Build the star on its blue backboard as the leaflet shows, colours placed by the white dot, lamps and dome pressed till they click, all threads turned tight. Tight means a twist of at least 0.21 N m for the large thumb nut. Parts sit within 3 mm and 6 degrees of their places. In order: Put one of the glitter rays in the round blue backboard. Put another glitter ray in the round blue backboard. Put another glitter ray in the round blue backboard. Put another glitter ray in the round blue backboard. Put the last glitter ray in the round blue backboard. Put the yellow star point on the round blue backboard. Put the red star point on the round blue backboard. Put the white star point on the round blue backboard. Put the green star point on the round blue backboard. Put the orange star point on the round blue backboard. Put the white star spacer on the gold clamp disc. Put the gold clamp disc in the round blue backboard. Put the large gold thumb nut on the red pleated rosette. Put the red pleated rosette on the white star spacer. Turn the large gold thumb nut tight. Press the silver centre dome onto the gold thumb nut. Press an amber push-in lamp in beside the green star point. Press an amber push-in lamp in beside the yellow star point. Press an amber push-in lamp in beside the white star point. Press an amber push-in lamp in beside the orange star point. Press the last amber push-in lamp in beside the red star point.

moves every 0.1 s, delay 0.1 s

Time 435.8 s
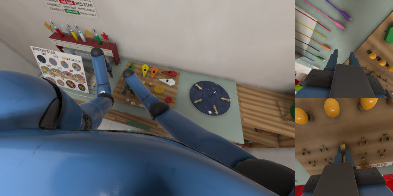C563 R468687356500600500596500473012e513617290 L418673387500600500599500515038e436634312

R500478500
R501472499 L501500500
R508472499500501500500 L506500502501500500500
R517476498499502500500 L513500504502500501500
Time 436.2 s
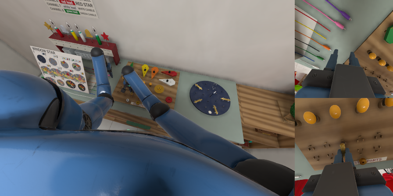C563 R469677356500600500596500473012e514619289 L419673387500600500599500515038e437634312

R531481497499504500500 L524500508502500502500
R543486496500507499500 L535501512503500504500
R547489496500507499500 L543501515504500505500
R544491496499507500500 L547501516505500504500
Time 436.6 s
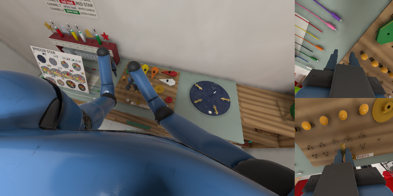C563 R481669355500600500594500467012e521625287 L429673391496600503599503515038e442635312

R535494497500506500500 L548501517505500504500
R526495498502504500500 L547501517505500504500
R525494499505504501500 L547501517505500504500
R531492499508505503500 L548501517505500504500
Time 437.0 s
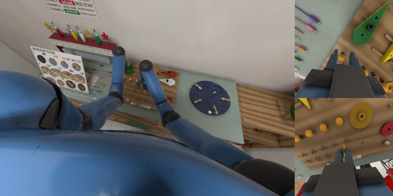C563 R496666353499600502591501459012e529631283 L449674398489599510598509515038e451634314

R540489499509506504500 L549501516505500505500
R546488498509507503500 L549500516505500505500
R545489498508507502500 L549500517505500504500
R539490498507506501500 L547500517505500504500
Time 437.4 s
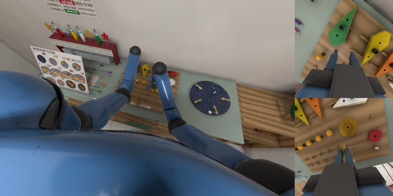C563 R513662353495599515587512452012e538638276 L471674405482597517597515516038e463629318

R527493499505504500500 L543500515504500504500
R516496500503503500500 L538500513504500503500
R507498500 L527500510503501502500
L516500506502501501500
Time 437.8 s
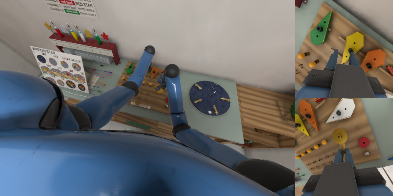C563 R526658352495597523583517447012e544642271 L490675412476594523596520518038e474620324

L507500502
hold
L500499500
hold
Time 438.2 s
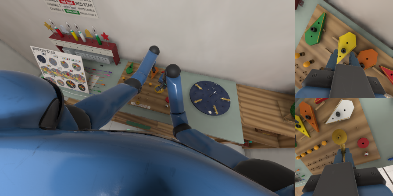C563 R526658352495597523583517447012e544642271 L495675414475594525596521517038e477617326

hold
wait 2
L498503500
L497508501
L496513503499499500500
